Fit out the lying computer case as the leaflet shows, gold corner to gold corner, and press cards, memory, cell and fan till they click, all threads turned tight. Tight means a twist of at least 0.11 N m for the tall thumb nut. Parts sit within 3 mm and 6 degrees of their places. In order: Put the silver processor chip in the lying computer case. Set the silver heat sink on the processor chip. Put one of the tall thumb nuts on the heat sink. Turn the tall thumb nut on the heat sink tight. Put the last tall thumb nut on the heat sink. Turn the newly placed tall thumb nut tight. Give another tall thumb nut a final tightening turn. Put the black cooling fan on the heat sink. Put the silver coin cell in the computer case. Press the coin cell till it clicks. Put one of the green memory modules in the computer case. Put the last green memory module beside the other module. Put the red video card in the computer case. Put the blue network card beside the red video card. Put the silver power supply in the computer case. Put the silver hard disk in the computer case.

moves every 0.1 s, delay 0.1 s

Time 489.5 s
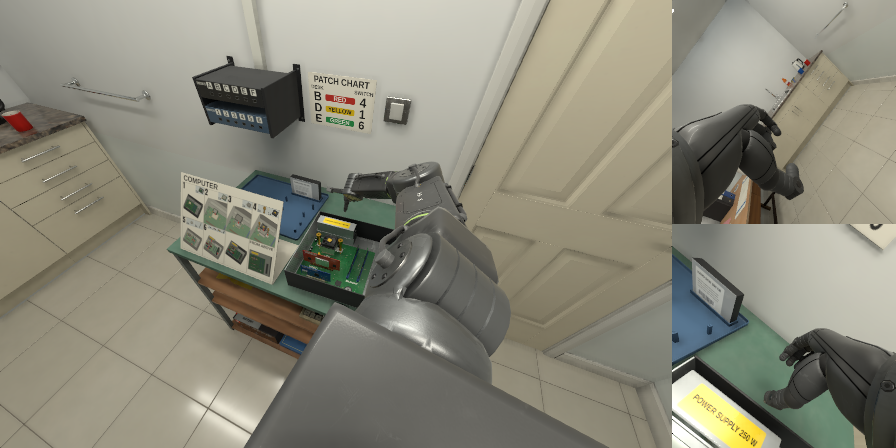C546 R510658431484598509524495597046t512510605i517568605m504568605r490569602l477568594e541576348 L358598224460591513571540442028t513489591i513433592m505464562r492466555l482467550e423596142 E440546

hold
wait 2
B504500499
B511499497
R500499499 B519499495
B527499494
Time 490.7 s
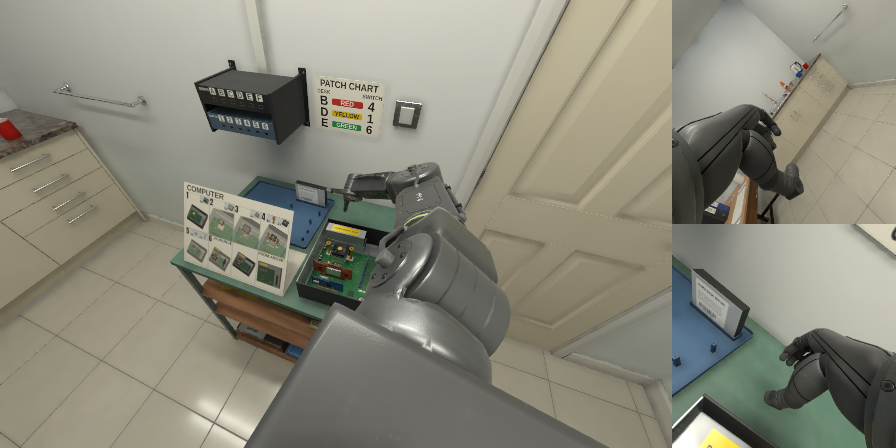C546 R509658431484598509524495597046t512510605i517568605m504568605r490569602l477568594e539576349 L357598224460591514571540442028t513489591i513433592m505464562r492466555l482467550e420596144 E440546

B559497486
B561496485
B562496485
B562496485
B560497485
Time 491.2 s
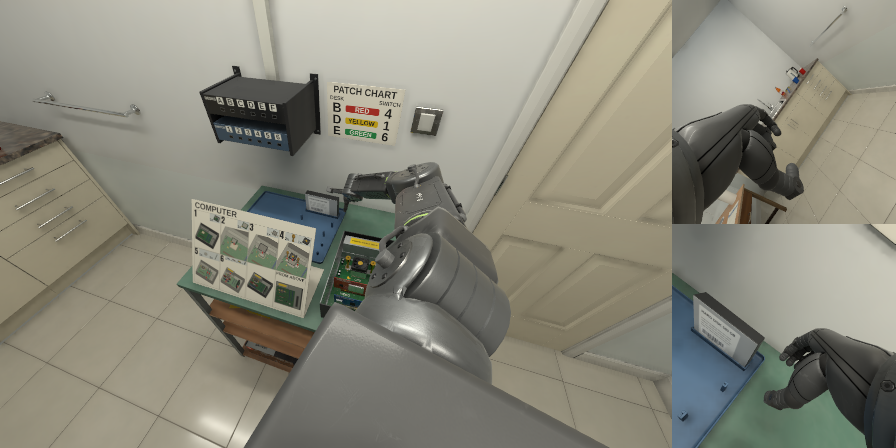C546 R510658431484598509524495597046t512510605i517568605m504568605r490569602l477568594e539576349 L358598224460591513571540442028t513489591i513433592m505464562r492466555l482467550e420596144 E440546

B558496486
B554497487
B549497488
B543498489
B538498491
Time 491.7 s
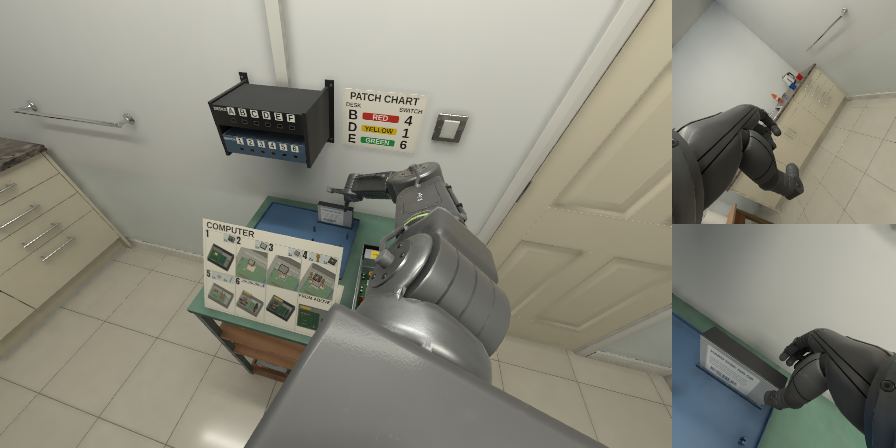C546 R510658431484598509524495597046t512510605i517568605m504568605r490569602l477568594e541576348 L358598224460591513571540442028t513489591i513433592m505464562r492466555l482467550e422596143 E440546

B531498492
B523498494
B514499496
B506500499
hold
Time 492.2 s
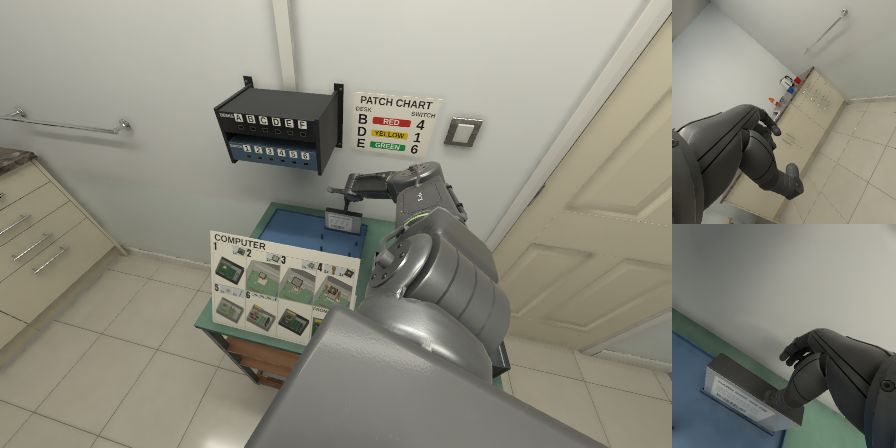C546 R510658431484598509524495597046t512510605i517568605m504568605r490569602l477568594e543576347 L358598224460591513571540442028t513489591i513433592m505464562r492466555l482467550e425596141 E440546

hold
hold
hold
hold
hold
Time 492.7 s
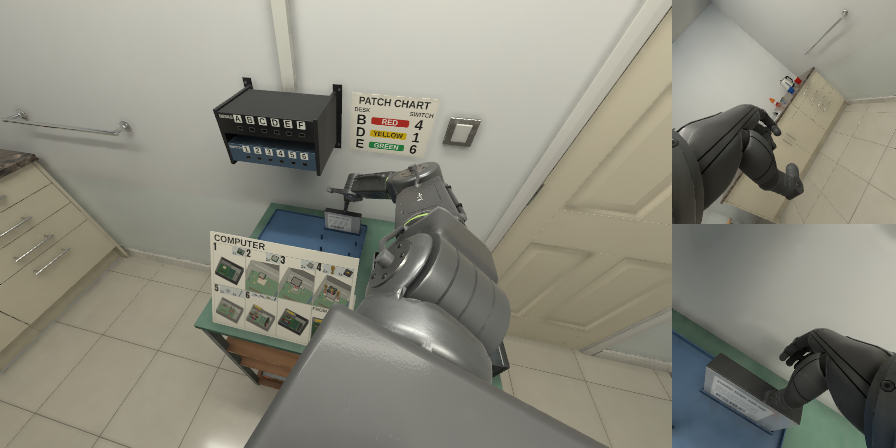C546 R509658431484598509524495597046t512510605i517568605m504568605r490569602l477568594e541576348 L358598224460591514571540442028t513489591i513433592m505464562r492466555l482467550e423596142 E440546

hold
hold
R496502492498501502500i500499500m500499500r500496500l500503498
R491506488496501504500t501505500i500497500l500499498
R491506488496501504500t500502500i500498500m500498500r500498500l499505498
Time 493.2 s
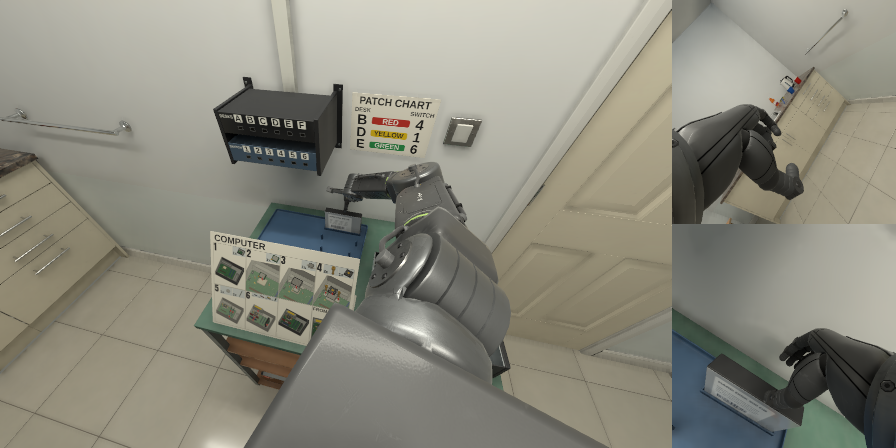C546 R509658430483598508524497597045t512510605i517568605m504568605r490567602l478568593e541576348 L358598224460591513571540442028t513489591i513433592m505464562r492466555l482467550e423596142 E440546

Rt500503500m500499500r500499500l499500498
R499500497t500506499i500497499m500498500l499499499
Rt500501500i500499500m499500500l500497500
Rt500505500i500497500m500498500
R501500499t500498500i501500500
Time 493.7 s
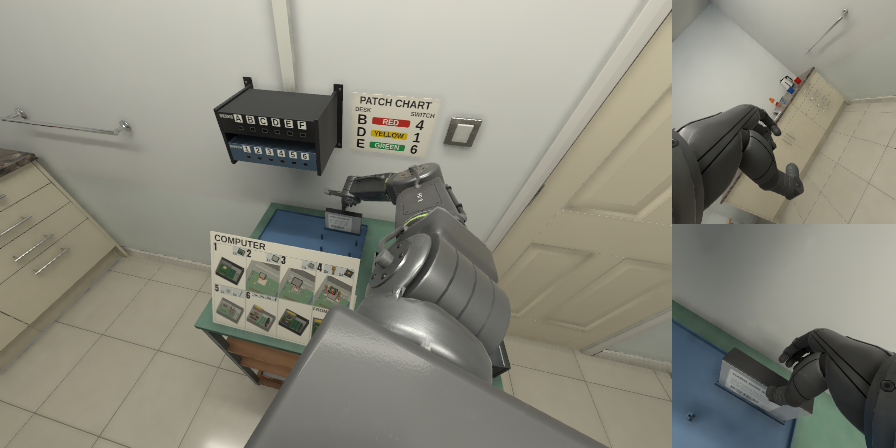C546 R507660428480598505525500597037t513516604i517565605m503566605r490566602l477567592e541577348 L358598224460591513571540442028t513489591i513433592m505464562r492466555l482467550e423596142 E440546

R500506499501500501500t500498500
R500513499i500501500
R500517498
R501516499
R500513499
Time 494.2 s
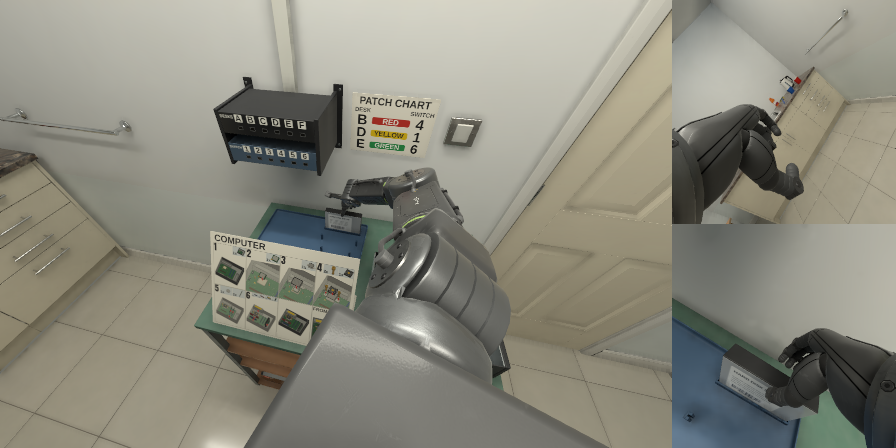C546 R507664428479598506525500597038t513514604i518565605m504565605r490566602l477567592e539581347 L358598224460591513571540442028t513489591i513433592m505464562r492466555l482467550e423596142 E440546

R500509499
hold
hold
hold
Rt500503500i500498500m500498500r500497500l500498500
Rt500505500i500495500m500496500r500495500l500496500
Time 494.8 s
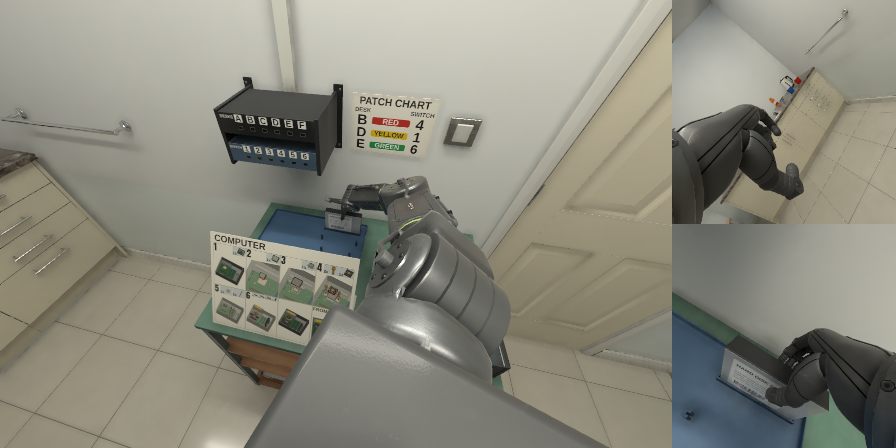C546 R507668428479598506525500597037t513515604i517564605m504564605r490565602l477566592e537583346 L358598224460591513571540442028t513489591i513433592m505464562r492466555l482467550e423596142 E440546

Rm500496500r500495500l500496500
Rt500504500i500495500m500496500r500495500l500495500
Rt500504500i500496500m500496500r500495500l500495500
Rt500504500i500495500m500496500r500495500l500495500
Rt500504500i500495500m500496500r500495500l500495500
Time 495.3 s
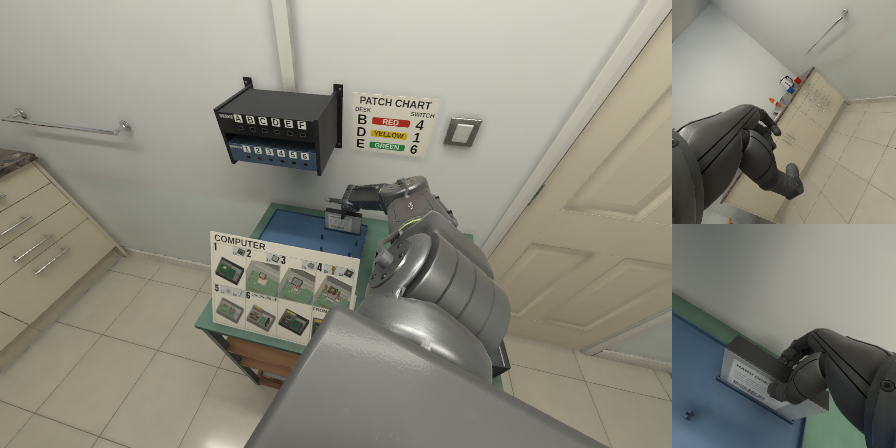C546 R507668428479598506525500597024t513521605i517557605m504558605r490557602l477559592e537583346 L358598224460591513571540442028t513489591i513433592m505464562r492466555l482467550e423596142 E440546

Rt500499500i500501500m500495500r500499500l500495500
Rt500506499i500497499m500499500r500499500l500496500
Rt502519494i500491497m500498498r500497499
Rt503530488i500485495m500495497r500496499l501498500
Rt503532486i499483494m500492497r500495498l501497499
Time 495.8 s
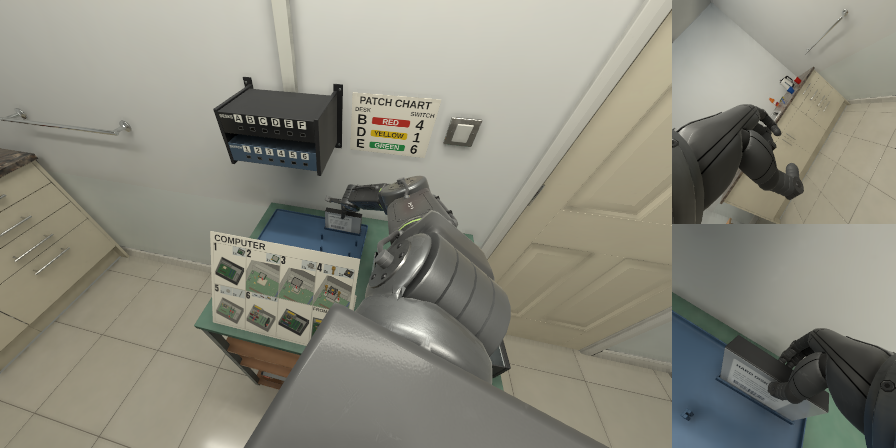C546 R507668428479598506525500597021t513522604i518556605m504556605r490556602l476555592e537583346 L358598224460591513571540442028t513489591i513433592m505464562r492466555l482467550e423596142 E440546

R501499498500500500500t503531487r500494498l501496499
hold
Rr501495499l501497500
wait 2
R500497499
R500494499
R500489499
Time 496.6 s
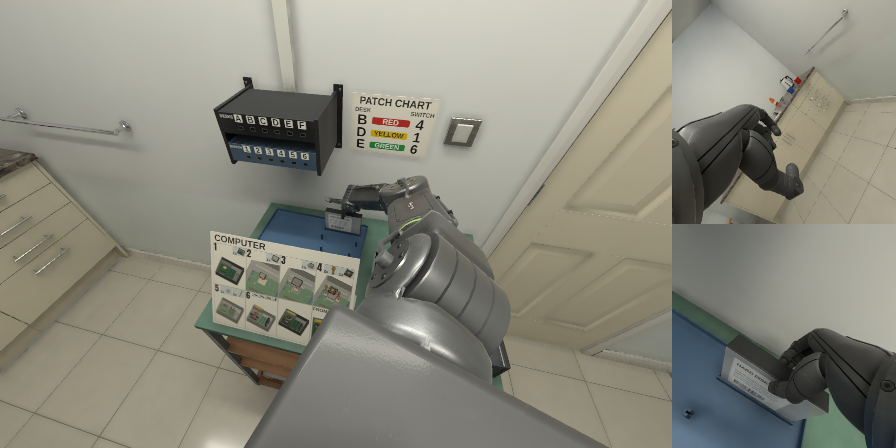C546 R507668428479598505524500597020t513523604i517555605m503556605r490555602l477554592e537583346 L358598224460591513571540442028t513489591i513433592m505464562r492466555l482467550e423596142 E440546

R501484498
R505479495501503500500
R509475489501506499500
R514470483502511498500
R518468477502515497500
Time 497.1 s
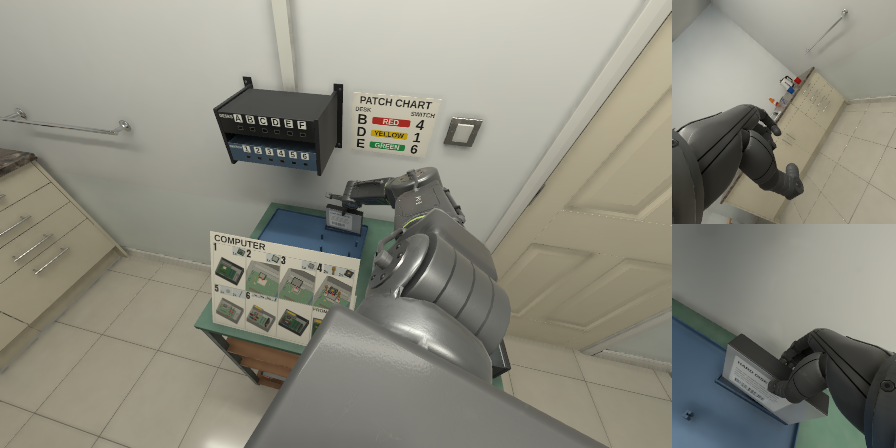C546 R508661426480598507529499596020t514523604i517556605m503555605r490554602l477553592e545575347 L358598224460591513571540442028t513489591i513433592m505464562r492466555l482467550e424596141 E440546

R521465473502518497500
R523463471502519497500t500530487i500482494r500495498l499499499
R524461470503520498500
R524461471503520498500
R521464475502518498500
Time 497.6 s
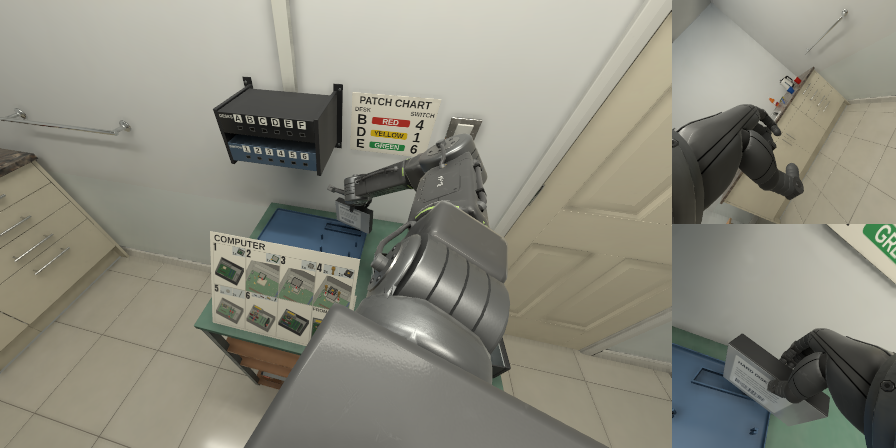C546 R518646416487598516553493585020t514523604i516556605m503555605r490554602l476552591e554557346 L358598224460591513571540442028t513489591i513433592m505464562r492466555l482467550e423596142 E440546

R518470479501514498500
R511480487500509499500
R506489493
hold
Rt499530486r500497499l501499500
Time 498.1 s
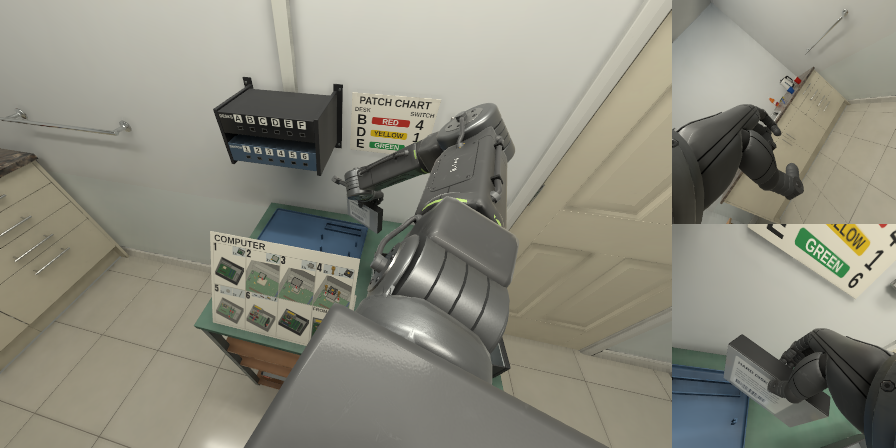C546 R523637410491598519566491575020t514523604i516556605m503555605r489554602l476552591e556549346 L358598224460591513571540442028t513489591i513433592m505464562r492466555l482467550e423596142 E440546

R501498498
hold
B501503494
B503507484
B505513471
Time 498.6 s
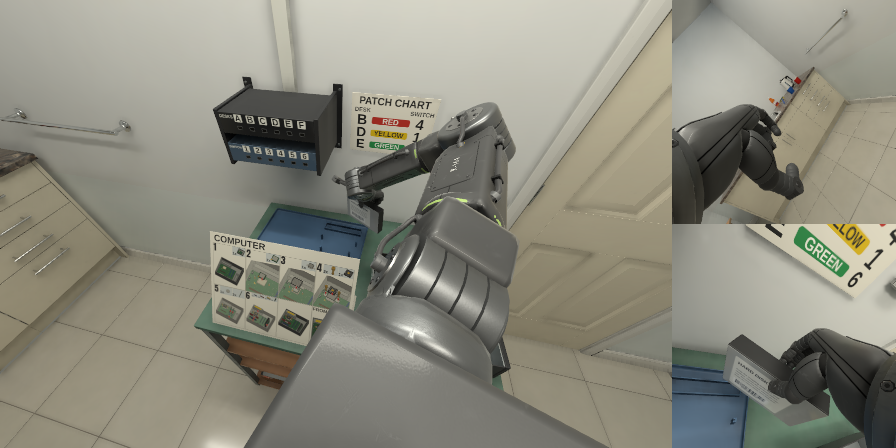C546 R523638410491598519566492575020t513523604i516556605m503555605r489554602l476553591e557549344 L358598224460591513571540442028t513489591i513433592m505464562r492466555l482467550e422596142 E440546

B507518459
Rt499530487r501496499 B509523449
B511527440
B512531432
B514534425
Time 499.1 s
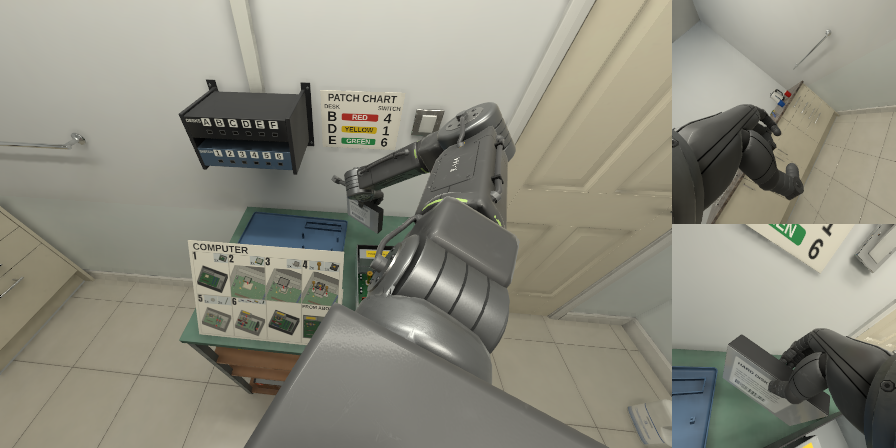C546 R523637410491598519566491575020t513523604i516556605m503555605r490554602l476553592e558549343 L357598224460591513571540442028t513489591i513433592m505464562r492466555l482467550e420596143 E440546

B515535421
B516536418
B515536418
B515536419
B515534423
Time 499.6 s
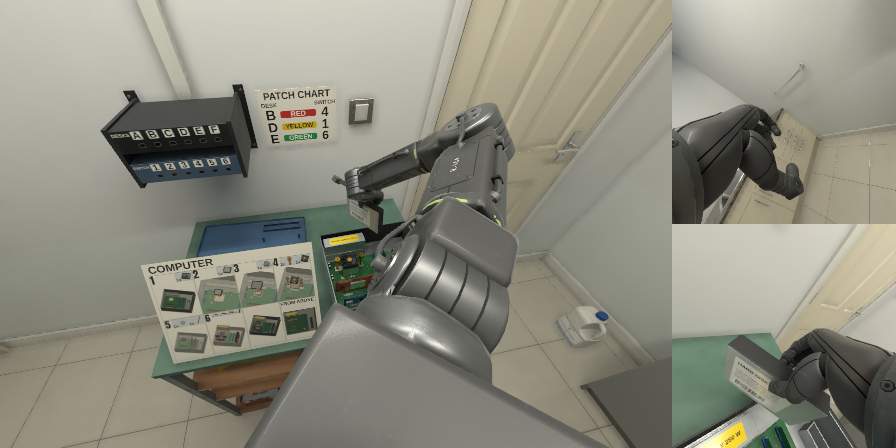C546 R523637410491598519566491575020t513523604i516556605m503555605r490554602l476553592e558549343 L358598224460591513571540442028t513489591i513433592m505464562r492466555l482467550e419596143 E440546

B514532427
Rt498530487 B512529434
B510525443
B508521453
B506516464
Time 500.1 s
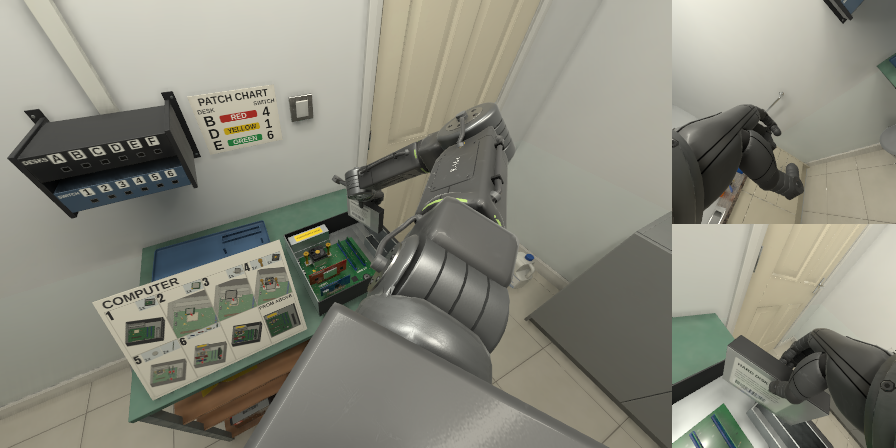C546 R524637410491598519566491575020t512523604i516556605m503555605r490555602l476553592e558549345 L358598224460591513571540442028t513489591i513433592m505464562r492466555l482467550e422596143 E440546

B504511475
B502506488
hold
hold
hold
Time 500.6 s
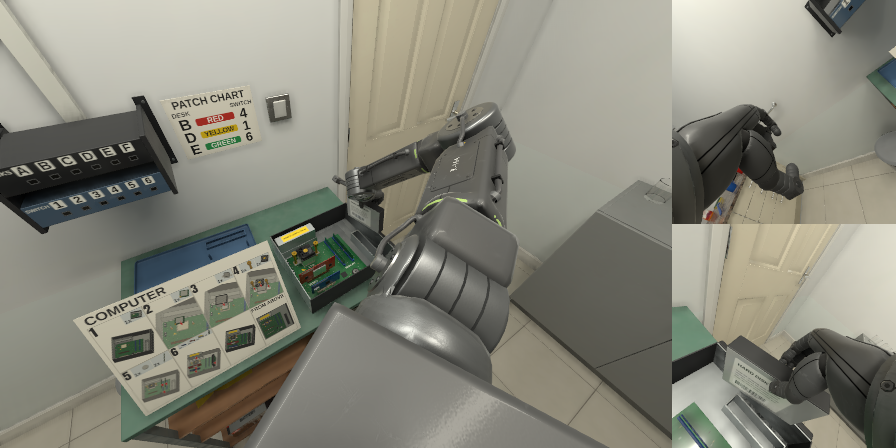C546 R524637410491598519566491575020t512523604i516556605m503555605r490555602l476553592e557549346 L358598224460591513571540442028t513489591i513433592m505464562r492466555l482467550e424596142 E440546

hold
hold
R502506493499503501500
R505516487498507502500
R508526480497511503500
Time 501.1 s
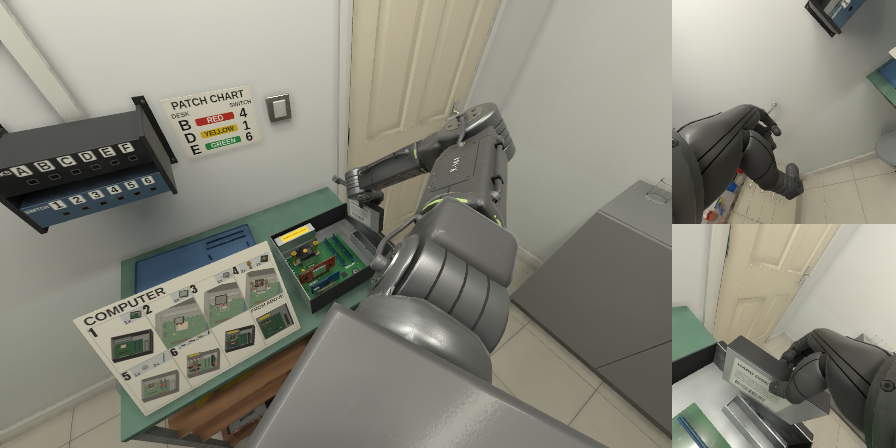C546 R524639409491598518567492574020t512523604i516556605m503555605r490555602l476554592e556550346 L358598224460591513571540442028t513489591i513433592m505464562r492466555l482467550e423596142 E440546

R510530477497513503500
R509528478497512503500
R507523481498510502500
R505512487
R502504493
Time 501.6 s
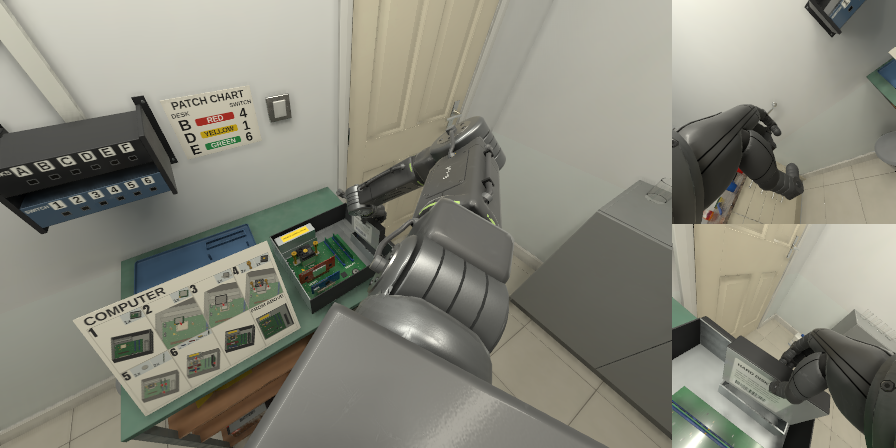C546 R527651401490598516579498562020t512523604i516556605m503555605r490555602l476554592e555556346 L358598224460591513571540442028t513489591i513433592m505464562r492466555l482467550e423596142 E440546

hold
hold
hold
R500499498
R500501499
R501503499499500500500
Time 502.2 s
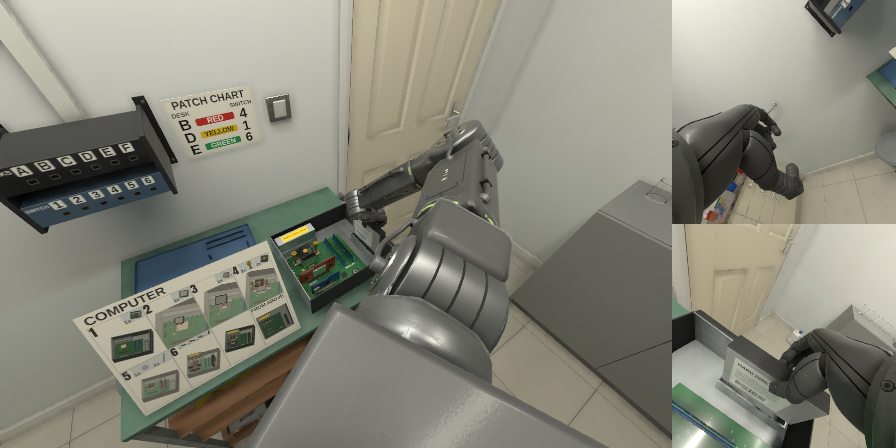C546 R527652400490598516579498561020t512523604i516556605m503555605r490555602l476554592e555557346 L358598224460591513571540442028t513489591i513433592m505464562r492466555l482467550e423596142 E440546

R501503499i501482493l499498500
R501503498
R500502498
R500502498i499484494l501498500
R500501498
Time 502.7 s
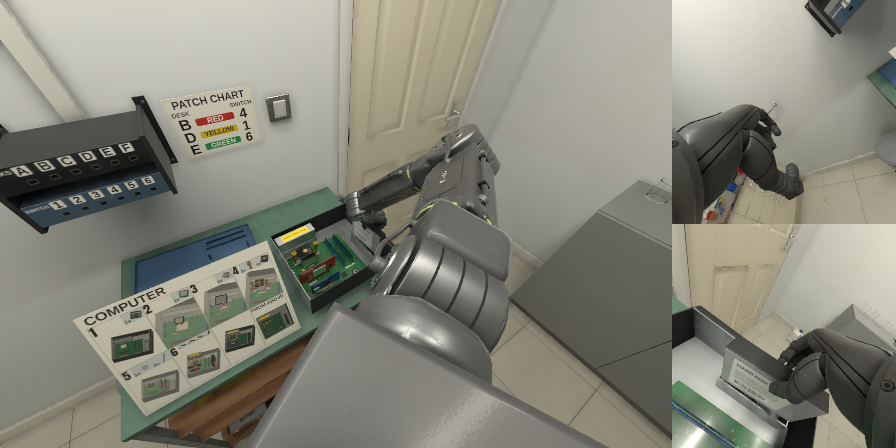C546 R527655400490598515579499561020t512522604i519555605m503555605r490555602l475554592e554559346 L358598224460591513571540442028t513489591i513433592m505464562r492466555l482467550e423596142 E440546

R501501498
R501500499
hold
hold
hold
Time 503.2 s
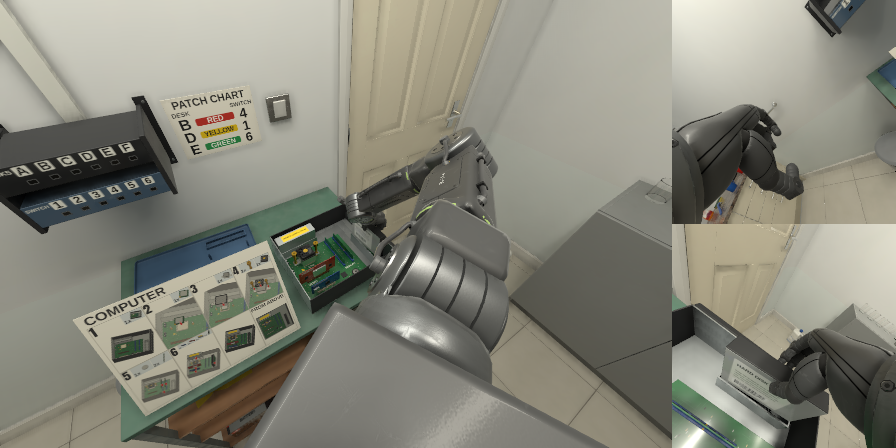C546 R527656400490598515579499561020t512522604i518555605m503555605r490555602l476554592e554559346 L358598224460591513571540442028t513489591i513433592m505464562r492466555l482467550e423596142 E440546

hold
R499498499501500500500
R498499500
R498501500t501531487
R499502499501500501500
R500505498502500502500
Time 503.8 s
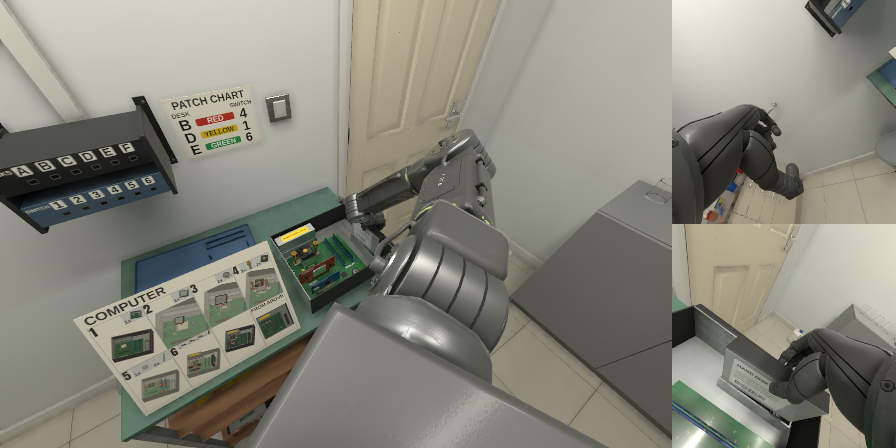C546 R527657401490598516579498561020t512522604i518555605m503555605r490555602l476554592e554561347 L358598224460591514571540442028t513489591i513433592m505464562r492466555l482467550e423596142 E440546

R501504497503500502500
R502504495504500502500
R503503494504500503500
R503503494
R503502496502500502500
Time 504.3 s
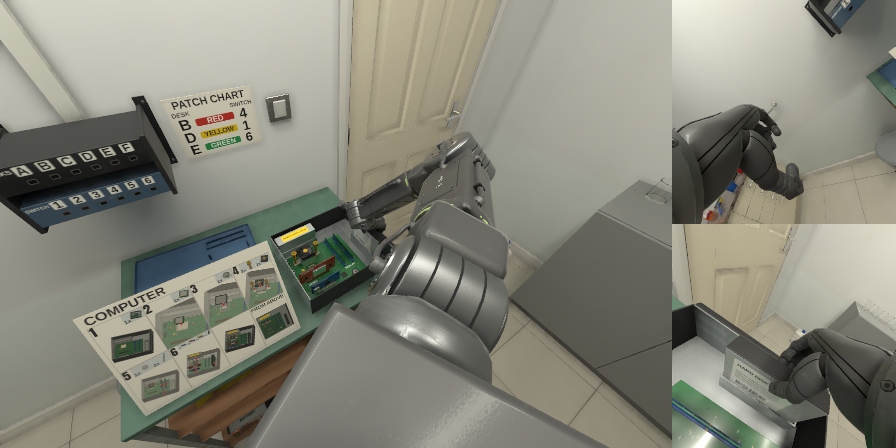C546 R527659400487597520580498560020t512522604i518555605m503555605r490555602l476554592e554561346 L358598224460591513571540442028t513489591i513433592m505464562r492466555l482467550e423596142 E440546

R502503497
R501504498501499500500
R500504498
R500504498
R500505498
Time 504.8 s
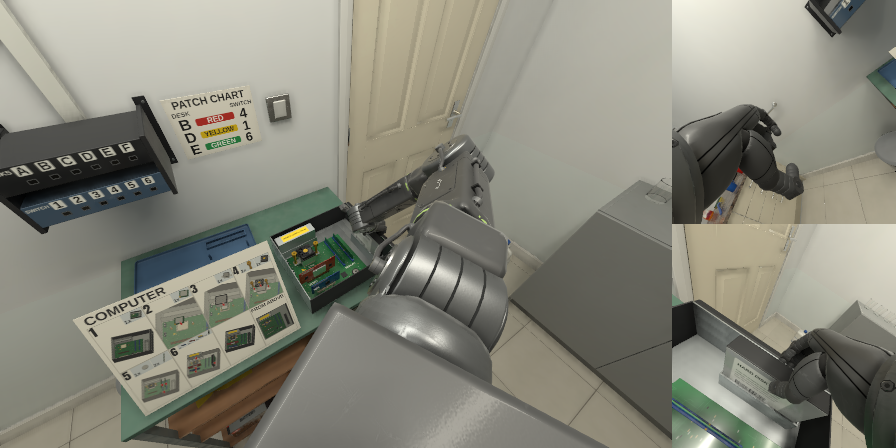C546 R528662399486597521579498561020t512522604i518555605m503555605r490555602l476553592e554563346 L358598224460591513571540442028t513489591i513433592m505464562r492466555l482467550e423596142 E440546

R501505499
R501505499
R501505499
R500505498
R500505498
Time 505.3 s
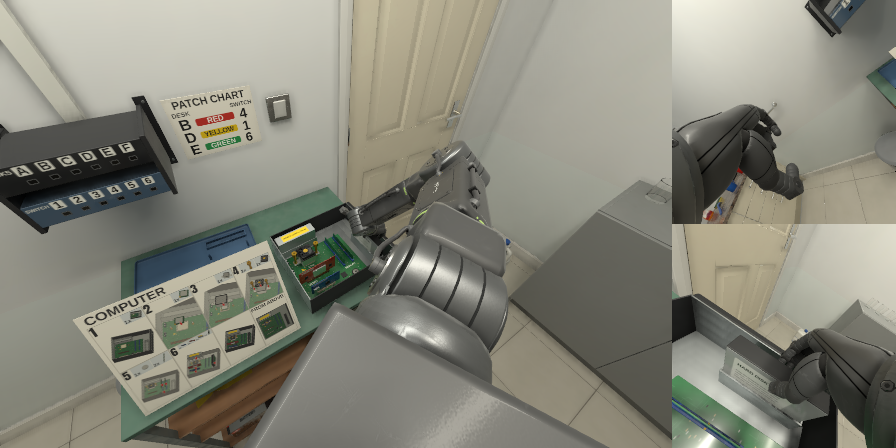C546 R528665399486597521579498561020t512522604i518555605m503555605r490555602l476553592e553566346 L358598224460591513571540442028t513489591i513433592m505464562r492466555l482467550e423596142 E440546

R500504498
R500504498
R500503498
hold
hold
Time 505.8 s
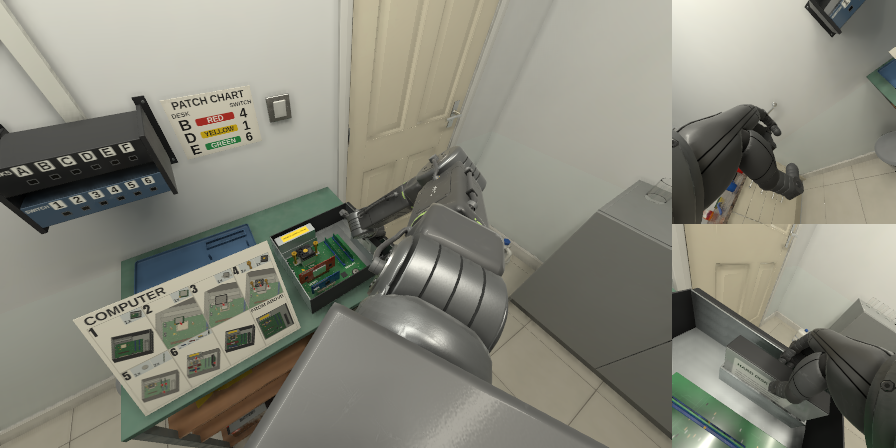C546 R528667399486597521579498561020t513523604i518555605m503555605r490554602l476553592e552568346 L358598224460591513571540442028t513489591i513433592m505464562r492466555l482467550e423596142 E440546

hold
R500498499
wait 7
Rt500522492i499488496m500495498r500497499l501499499
Rt500507498i500496499m500499499r500499500l500499500
Rt500499500i500501500m500501500r500501500l500501500
Rt500499500i501501500m500501500r500502500l500502500
R500499498t500499500i500502500m500502500r500502500l500503500
Rt500498500i500502500m500502500r500503500l500503500
Rt500494500i500506500m500506500r500507500l500508500
Rt500494500i500508500m500507500r500507500l500511500
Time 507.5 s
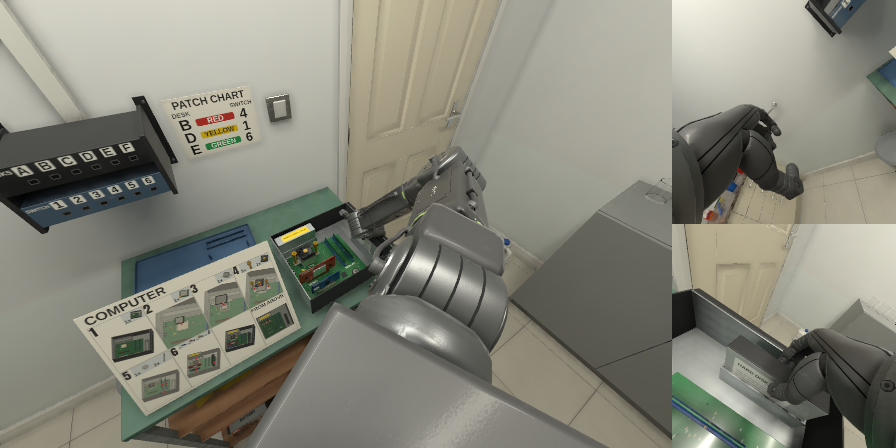C546 R528667400486597521579498561028t513519604i518560605m503559605r489558602l476557592e552568346 L358598224460591513571540442028t513489591i513433592m505464562r492466555l482467550e423596142 E440546

Rl500508500
Ri500501500m500501500
hold
R501497499i500498500
R500493498500499499500
R496482495498494497500
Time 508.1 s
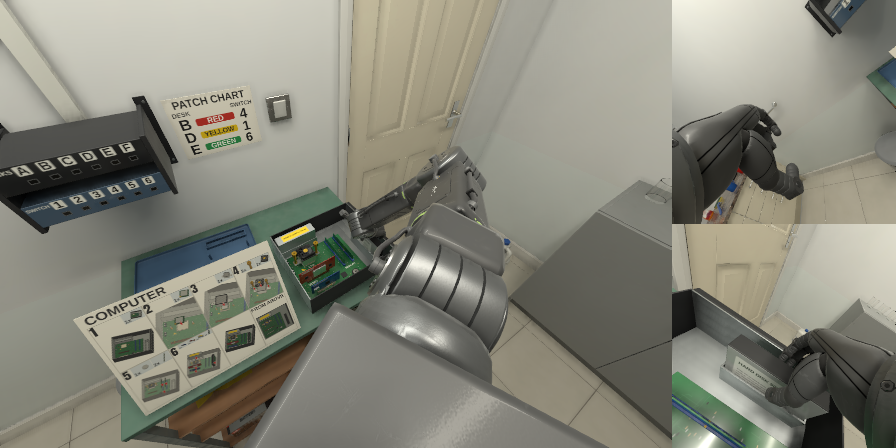C546 R528667399486597521579498561038t513514604i518564605m503564605r489564602l477567592e553567346 L358598224460591513571540442028t513489591i513433592m505464562r492466555l482467550e423596142 E440546

R491471490496487495500t500501500
R487458483496479494500
R484451476498474493500
R484446472502471494500
R486447471505472496500
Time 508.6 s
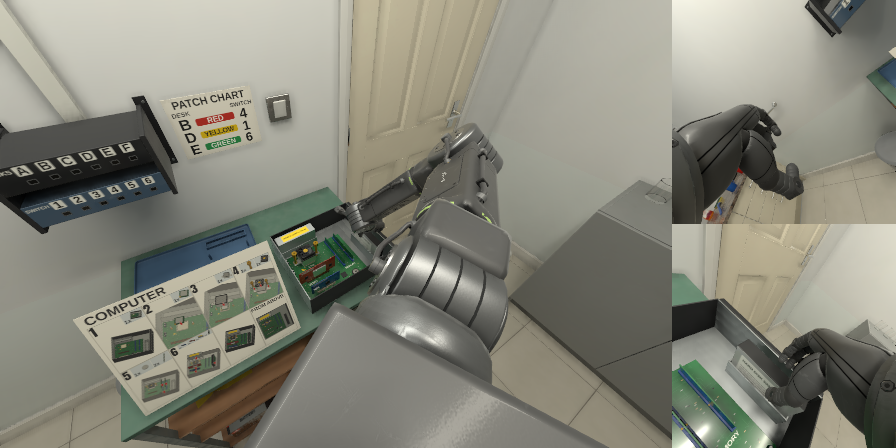C546 R523652393490598515561494579037t513515604i518564605m503564605r489564602l477567592e556551346 L358598224460591513571540442028t513489591i513433592m505464562r492466555l482467550e423596142 E440546

R489455474507475498500
R492466479508481499500
R495480487505488500500
R498491494
hold
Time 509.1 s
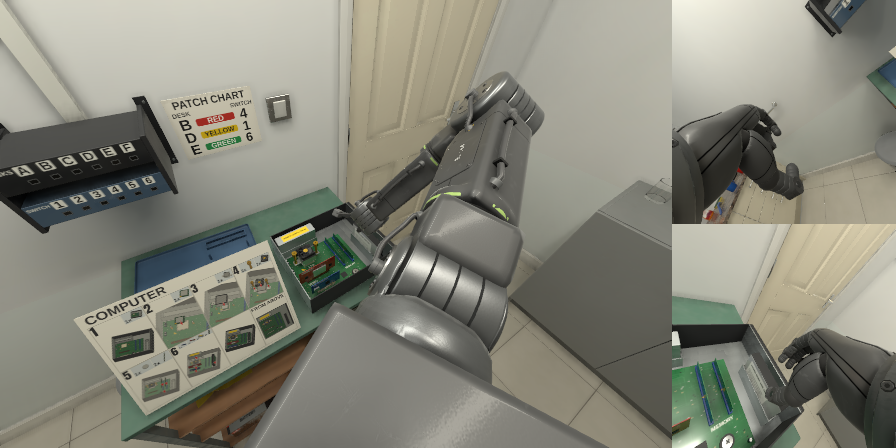C546 R518636385488597521535485592037t513515604i518564605m503564605r489564602l477567592e558537343 L358598224460591514571540442028t513489591i513433592m505464562r492466555l482467550e423596142 E440546

R501500499500500500500
hold
hold
hold
hold
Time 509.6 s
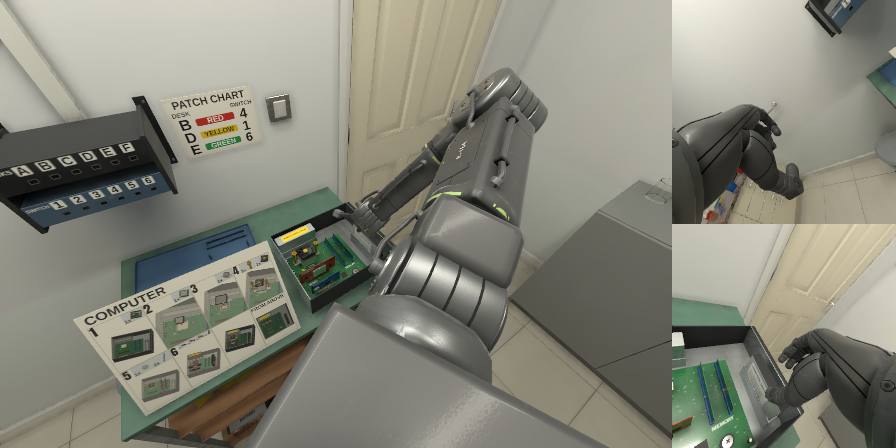C546 R519636385488597521534485593037t513515604i518564605m503564605r489564602l477567592e558537343 L358598224460591514571540442028t513489591i513433592m505464562r492466555l482467550e423596142 E440546

hold
hold
hold
hold
hold
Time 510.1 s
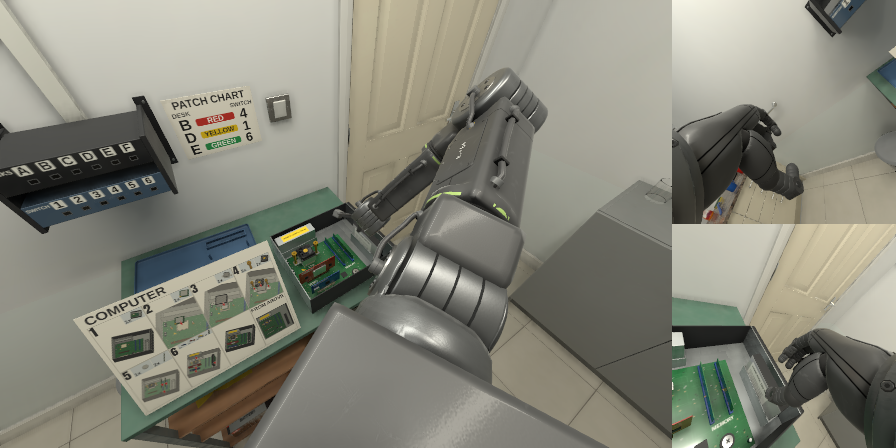C546 R519636385488597521534485593037t513515604i518564605m503564605r489564602l477567592e558537343 L358598224460591513571540442028t513489591i513433592m505464562r492466555l482467550e423596142 E440546

done
